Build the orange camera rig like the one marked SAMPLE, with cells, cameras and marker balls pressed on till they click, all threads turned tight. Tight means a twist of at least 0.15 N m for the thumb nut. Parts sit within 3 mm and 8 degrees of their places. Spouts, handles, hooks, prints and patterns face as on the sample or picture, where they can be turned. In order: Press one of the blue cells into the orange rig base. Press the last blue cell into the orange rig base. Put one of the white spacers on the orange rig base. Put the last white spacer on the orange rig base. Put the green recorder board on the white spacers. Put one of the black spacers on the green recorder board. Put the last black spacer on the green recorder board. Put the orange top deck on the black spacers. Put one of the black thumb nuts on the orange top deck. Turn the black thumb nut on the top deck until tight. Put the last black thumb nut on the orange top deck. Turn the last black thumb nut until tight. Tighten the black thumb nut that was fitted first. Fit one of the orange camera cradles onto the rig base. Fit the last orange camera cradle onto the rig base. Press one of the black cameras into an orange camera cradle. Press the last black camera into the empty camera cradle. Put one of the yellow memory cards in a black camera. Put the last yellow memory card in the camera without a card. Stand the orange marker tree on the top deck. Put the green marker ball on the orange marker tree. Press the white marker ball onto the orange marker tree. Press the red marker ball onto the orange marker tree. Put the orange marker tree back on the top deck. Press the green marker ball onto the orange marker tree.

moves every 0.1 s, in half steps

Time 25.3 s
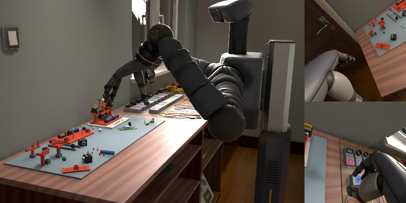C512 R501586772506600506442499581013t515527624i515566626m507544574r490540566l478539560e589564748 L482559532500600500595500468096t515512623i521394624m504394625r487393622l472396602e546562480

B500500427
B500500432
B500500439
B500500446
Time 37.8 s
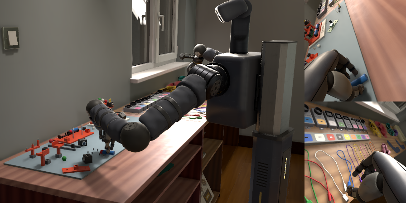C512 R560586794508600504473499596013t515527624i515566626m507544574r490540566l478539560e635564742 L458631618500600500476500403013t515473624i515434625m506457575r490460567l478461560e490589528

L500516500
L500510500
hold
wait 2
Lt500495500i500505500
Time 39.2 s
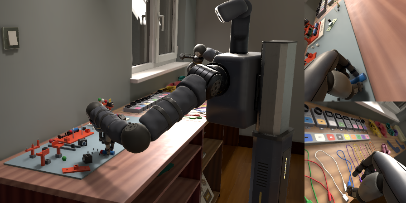C512 R560586794508600504473499596013t515527624i515566626m507544574r490540566l478539560e635564742 L458633618500600500476500403004t515467624i516441625m506456573r490460565l478461559e490589528

Lm500500497r500500497l501499497
Lm500500497r500500497l501500497
Lm500500497l501500498
Lm500500497r500500497l500500498
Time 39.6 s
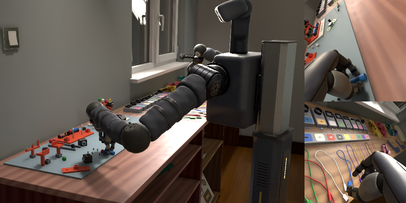C512 R560586794508600504473499596013t515527624i515566626m507544574r490540566l478539560e635564742 L458633618500600500476500403002t515466624i519441625m506456569r490460561l479461555e490589528

hold
Lt503479492m500500497r500499497l500500498
L500494500
L500484500m500500497r500499498l500499498
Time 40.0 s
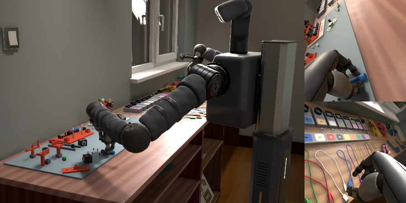C512 R560586794508600504473499596013t515527624i515566626m507544574r490540566l478539560e635564742 L458632618500600500476500403002t515466624i519441625m506456566r490460559l479460553e490589528

L493470507500496500500
L482456518500486500500
L463448534500474500500t505479492m500499498r500499499l500499499
L443446553500460500500
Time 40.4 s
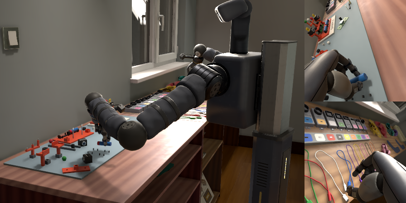C512 R560586794508600504473499596013t515527624i515566626m507544574r490540566l478539560e635564742 L454624622500600500485500401002t515466624i519441625m506456564r490459557l478459552e487588531

L424448569500448498500
L415452578500440498500m500499500r499499499
L411456581500436500500
L408462585500434500500
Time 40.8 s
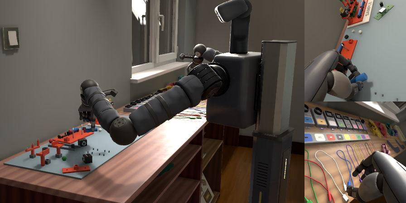C512 R560586794508600504473499596013t515527624i515566626m507544574r490540566l478539560e635564742 L435613640502600501533500405003t516466624i519441625m506455563r490458556l478458551e479590549

L406474585500432500500
L406486587500432500500
L404496586500432500500
L404504588500432502500
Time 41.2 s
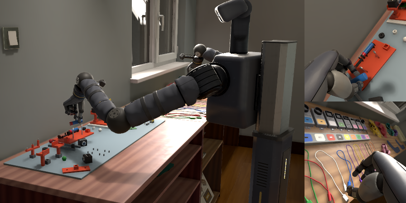C512 R560586794508600504473499596013t515527624i515566626m507544574r490540566l478539560e635564742 L417610656503600501569499428003t516466624i519441625m506455563r490458556l478458551e473588574

L411514581500436502500
L424524571502444502500
L443538551500456502500
L464550532500472502500t505479492r500499499
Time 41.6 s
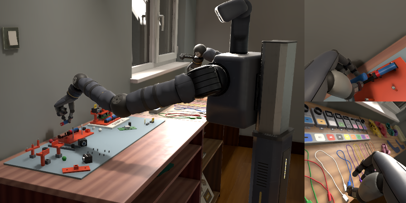C512 R560586794508600504473499596013t515527624i515566626m507544574r490540566l478539560e635564742 L400616672503600503593498463003t516466624i519441625m506455563r490458556l478458551e474580599

L482556516500486502500
L493556505
L498542500
L500520498500500502500
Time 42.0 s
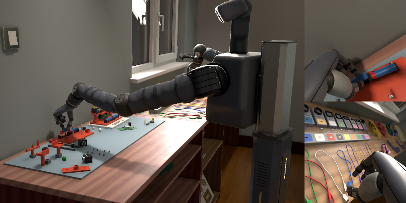C512 R560586794508600504473499596013t515527624i515566626m507544574r490540566l478539560e635564742 L399625673502600503594499467003t518466624i519441625m506455563r490457556l478458551e476580605

hold
hold
hold
L500500500498502500500
L498500500496506501500
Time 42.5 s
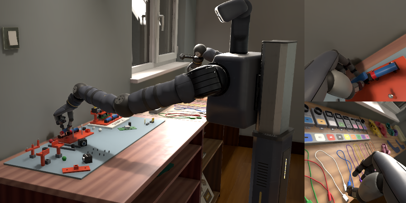C512 R560586794508600504473499596013t515527624i515566626m507544574r490540566l478539560e635564742 L399626673501600502594500467003t518466624i519441625m506455563r490457556l478458551e476581605

L498498500496512503500
L500496500493514505500
L500498498491514505500
L500498498492514503500
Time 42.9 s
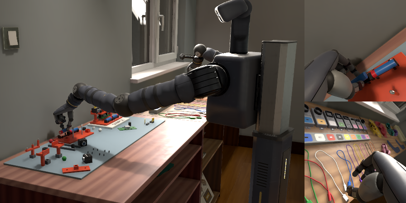C512 R560586794508600504473499596013t515527624i515566626m507544574r490540566l478539560e635564742 L398625673498600497591500458003t519466624i519441625m506455563r490457556l478458551e476580605

hold
L498498500500504502500
hold
L500500500500500500500
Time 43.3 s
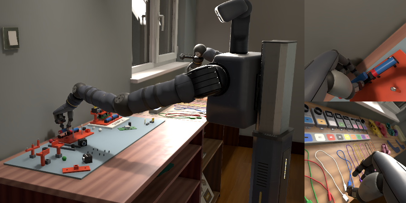C512 R560586794508600504473499596013t515527624i515566626m507544574r490540566l478539560e635564742 L398625672497600495589501454003t519466624i519441625m506455563r490457556l478458551e476580605

hold
hold
hold
hold
L500500500498500502500
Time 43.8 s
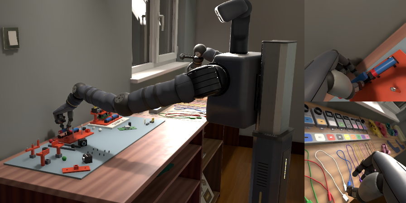C512 R560586794508600504473499596013t515527624i515566626m507544574r490540566l478539560e635564742 L398625672497600495589500454003t519466624i519441625m506455563r490457556l478458551e476580605

L502502500496498503500
L502504502
L502508500
L500510498
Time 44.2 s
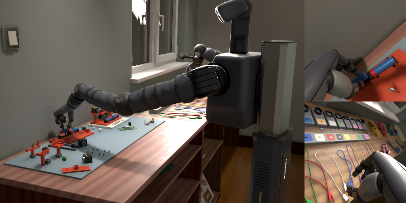C512 R560586794508600504473499596013t515527624i515566626m507544574r490540566l478539560e635564742 L398626673496600493589501455003t519466624i519441625m506455563r490457556l478458551e476580606

L498510498
L498508500
L500508500
L500510500
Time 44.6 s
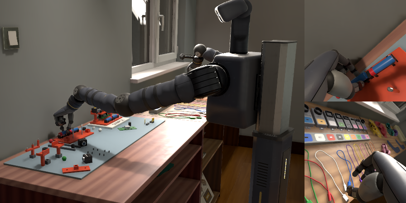C512 R560586794508600504473499596013t515527624i515566626m507544574r490540566l478539560e635564742 L398628673496600493589501455003t518466624i519441625m506455563r490457556l478458551e477580606

L500512500498500500500
L500514500
L500516500
L500520498
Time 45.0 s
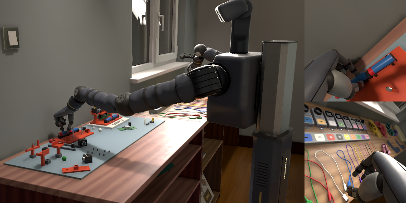C512 R560586794508600504473499596013t515527624i515566626m507544574r490540566l478539560e635564742 L398629673495600493589501455004t518466624i518441625m506455563r490457556l478458551e477580607

L500522498
L500522498
hold
hold
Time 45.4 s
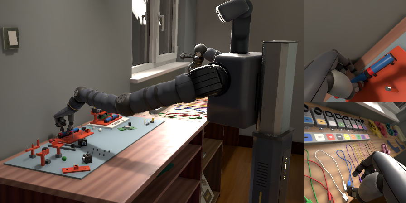C512 R561586794508600504473499596013t515527624i515566626m507544574r490540566l478539560e635564742 L398630673495600493589501455004t518466624i518441625m506455563r490457556l478458551e477581607

L500510500500500500500t502484494i500516494
L500500500t501494498i500505498
L500500498t500501500i500499500
L500500498t501502500i501498500
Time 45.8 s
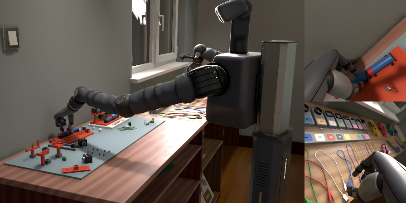C512 R560586794508600504473499596013t515527624i515566626m507544574r490540566l478539560e635564742 L398629673495600493589501455005t518467624i517441625m506455563r490457556l478458551e477581606

Lt501503500i501497500
L500498500
L500492500t500502500i501498500
L498484498t499502500i499498500m500501503r500502502l500501502
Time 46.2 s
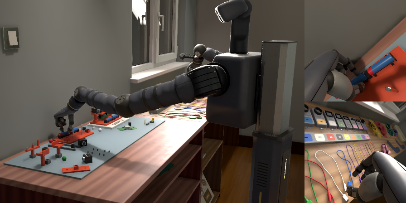C512 R560586794508600504473499596013t515527624i515566626m507544574r490540566l478539560e635564742 L398629673495600493589501455010t518470624i519437625m506455563r490457556l478458551e477581606

L497482492500500498500t498501500i498498500m500502507r500501504l500501503
L498486488t497501500i497498500m500502507r500503505l501503504
L497494492m500501507r500501506l501501505
Lm500500502
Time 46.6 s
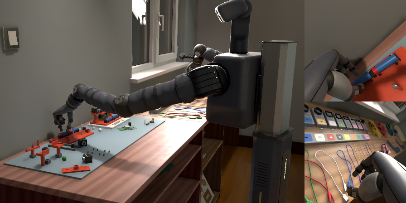C512 R560586794508600504473499596013t515527624i515566626m507544574r490540566l478539560e635564742 L398626671496600493589501455011t516472624i516435625m506457570r490460561l478461555e476581604

L500500500498500500500m500500502r500500504l501500503
Lm500500502l500500502
Lr500500502l500500502
Lt499497500i499502500m500499502
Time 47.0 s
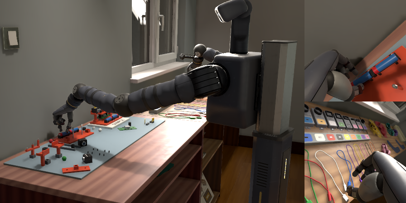C512 R560586794508600504473499596013t515527624i515566626m507544574r490540566l478539560e635564742 L398626671496600492589500455011t516472624i516435625m506457573r490460565l478461559e476580605

Li500503500r500500501
Lt500496500
Lt500497500i500504500
Lt500497500
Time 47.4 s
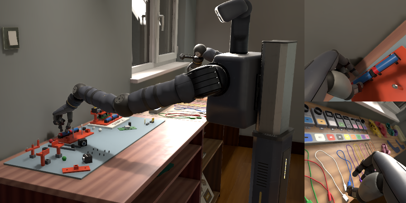C512 R560586794508600504473499596013t515527624i515566626m507544574r490540566l478539560e635564742 L398626671496600492589500455005t515467624i515438625m506456574r490460566l478461559e476580605

Lt500497500i500503500
Lt500497500i500504500
Lt500497500
Lt500497500i501504500
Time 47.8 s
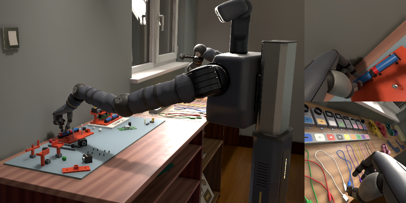C512 R560586794508600504473499596013t515527624i515566626m507544574r490540566l478539560e635564742 L398626671496600492589500455000t515464624i516442625m506456574r490460566l478461559e476580605

Lt500497500i501504500
Lt500497500i501504500
Lt500497500i500504500
Lt500497500i500504500
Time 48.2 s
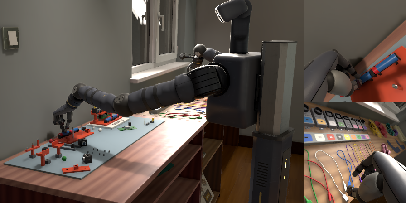C512 R560586794508600504473499596013t515527624i515566626m507544574r490540566l478539560e635564742 L398626671496600492589500455000t515461624i517447626m506456574r490460566l478461559e476580605

Lt500497500
Lt500496500
Lt500493498i501508497m500500499
Lt501491497i502511496m500500497r500500497l501500497
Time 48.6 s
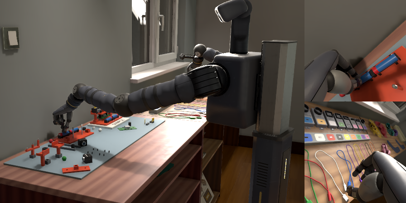C512 R560586794508600504473499596013t515527624i515566626m507544574r490540566l478539560e635564742 L398626671496600492589500455000t515459624i517448626m506456574r490460566l478461559e476580605

Lt500496498i501506498
Lm500500497r500500497
L500504500m500500497r500500497l500500498
L500508500m500500497r500499498l500499498
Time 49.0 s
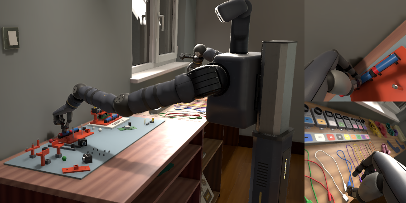C512 R560586794508600504473499596013t515527624i515566626m507544574r490540566l478539560e635564742 L397626671496600492589500455000t515460624i517449625m506456570r490460562l479461556e476580605

L500514500
L500522498t502486495i503514494
L500530498500500498500t503476490i505524489m500500499r500499499l500500499
L502536498t504473488i505527486m500500497r500499498l500499498
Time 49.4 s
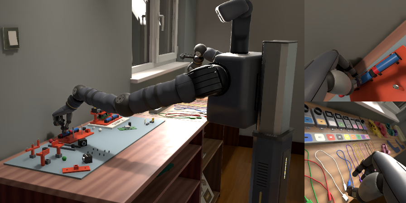C512 R560586794508600504473499596013t515527624i515566626m507544574r490540566l478539560e635564742 L397627671495600493589501455000t515459624i518449625m507456568r490459561l478460555e476580605

L504534501t502479492i502522490r500499497
Lt503485495i503515494
R496502501 L502532498t502491497i501510496m500500501r500500499l501500500
Lt502494499i501504499m500500502r500500502l501501502
Lt501496500i500501500m500500504r500501504l501502503
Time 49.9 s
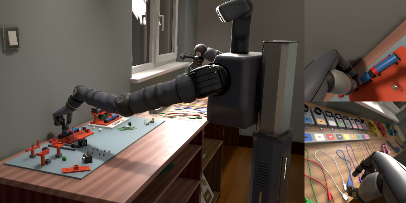C512 R561586794508600504473498596013t515527624i515566626m507544574r490540566l478539560e635564742 L397627671495600494589502455000t513460624i517450625m507456567r490458559l479459553e477580605

Lm500500505r500501505l500501504
L502530498t502495499r500500502l500500502
R492502503 L501508496500500498500t502500499i500499500m500500503r500500502l500500502
L499484490502498498500t502508500i499492501m500500503r500500502l500500502
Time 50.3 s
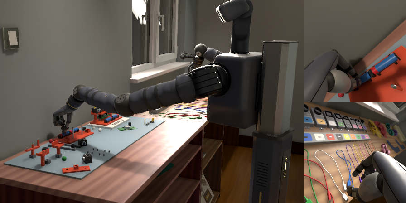C512 R561586794508600504473499596013t515527624i515566626m507544574r490540566l478539560e635564742 L398627671495600493589501455000t514459625i516448626m507456571r490459563l479460557e476581605

L497466473506496497500t501513500i498487500r500501503l500501503e486506454
L500456454513494496500t501512500i499488499r500500502l500500502e480508435
L505464428517490490500r500500501l500500501
L505482412522488489500
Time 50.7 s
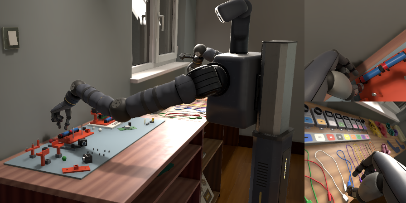C512 R560586794508600504473499596013t515527624i515566626m507544574r490540566l478539560e635564743 L398620662499600501591501459010t515471625i515436625m507456574r490459566l478461560e473584592

L504510410524486487500t500501500
L503530416522488489500
L503540434517492492500
R502500500 L504538454513494496500
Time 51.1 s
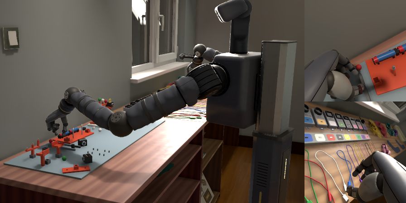C512 R560586794508600504473499596013t515527624i515566626m507544574r490540566l478539560e635564743 L399623647505599515594500467012t515472625i515435625m507456574r490459566l478461560e475592573

L503524478506496497500
hold
hold
hold
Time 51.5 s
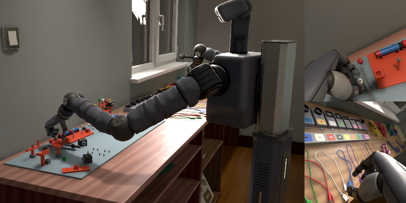C512 R560586794508600504473499596013t515527624i515566626m507544574r490540566l478539560e635564742 L399627643506598520595500469012t515472625i515435625m507456574r490459566l478461560e476594570

hold
hold
L500504500
L500508500
L500514500
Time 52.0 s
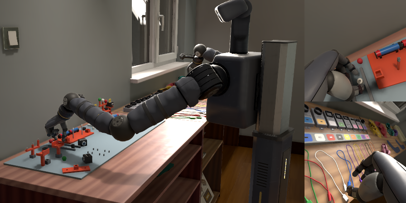C512 R560586794508600504473499596013t515527624i515566626m507544574r490540566l478539560e635564742 L399628643506598520595500469012t515472625i515435625m507456574r490459566l478461560e477594570

L498520500
L498522498
L500520500
hold
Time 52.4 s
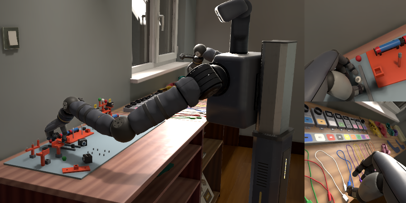C512 R560586794508600504473499596013t515527624i515566626m507544574r490540566l478539560e635564742 L399632643507598520595500469012t515472625i515435625m507456574r490459566l478461560e477595571

hold
L500500498
hold
Lt500495500i500502501
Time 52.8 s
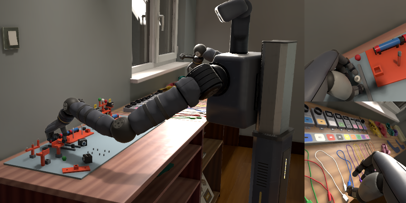C512 R560586794508600504473499596013t515527624i515566626m507544574r490540566l478539560e635564742 L399633643507598520595500469012t515472625i515435625m507456574r490459566l478461560e477595570

Lt500494500i500503501
Li500504500
Lt500495500i501507500
Lt500495500i501507500
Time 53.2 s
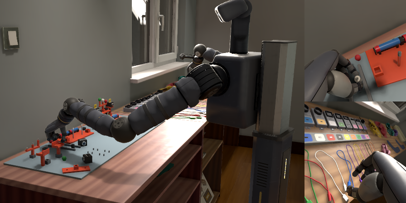C512 R560586794508600504473499596013t515527624i515566626m507544574r490540566l478539560e635564742 L399633643506598520595500469004t515467625i516438626m507456574r490459566l478461560e477595570

Lt500497500i500502500
Lt501494497i501507497l501500499
L500500500t501487495i502513495m500500497r500500497l501500497
Lt502483493i503517493
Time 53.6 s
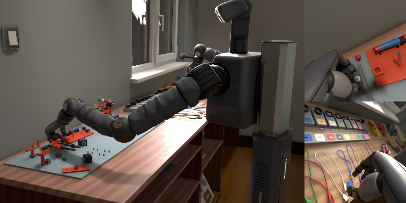C512 R560586794508600504473499596013t515527624i515566626m507544574r490540566l478539560e635564742 L399633642506598520595500469001t515465624i516441625m507456572r490459564l479461558e477595570

Lm500500497
Lm500500497r500500497l500500498
Li502516494m500500497l500500498
Lm500500497r500500497l501500498
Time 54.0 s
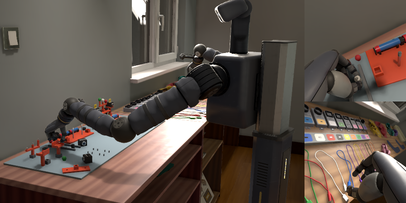C512 R560586794508600504473499596013t515527624i515566626m507544574r490540566l478539560e635564742 L399633643506598520595500469001t515464624i516441625m507456569r490460561l479460555e477595570

L500498500m500500497r500500497l501499498
L500490500
L502476500t503484495m500500497r499499497l500500498
L505458509500502500500m500500497l500500498
